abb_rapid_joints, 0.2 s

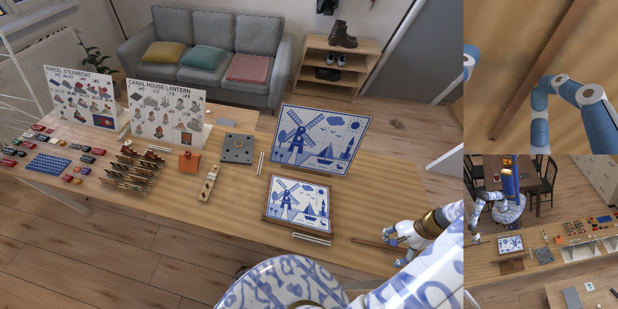R joints 1 46 -15 103 16 35 -59, 510 -105 44, -3 -2 -100, 83 56 -3, 41, tips 0 -71 146, 6 2 146, -7 2 146. Torso joints 534. Base. Head 45 54. Camera -8 202 790, 42 42 -80, 71 -71 0
MoveAbsJ [1.1,45.7,-14.8,102.6,16.2,35.1,-59.1], vmax, fine, tool0;
g_MoveTo 40.8;
Set_thumb [0.0,-71.4,146.4];
Set_index [5.7,2.3,145.6];
Set_middle [-7.2,2.3,145.8];
Set_torso [534.2];
Set_base [0.0,0.0,0.0];
Set_head [45.0,53.6];

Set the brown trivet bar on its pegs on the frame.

MoveAbsJ [1.0,46.8,-15.1,101.9,16.1,34.5,-59.1], vmax, fine, tool0;
g_MoveTo 25.8;
Set_thumb [0.0,-71.2,146.4];
Set_index [2.7,1.7,144.2];
Set_middle [-4.7,2.6,145.0];
Set_base [-0.1,0.0,0.0];
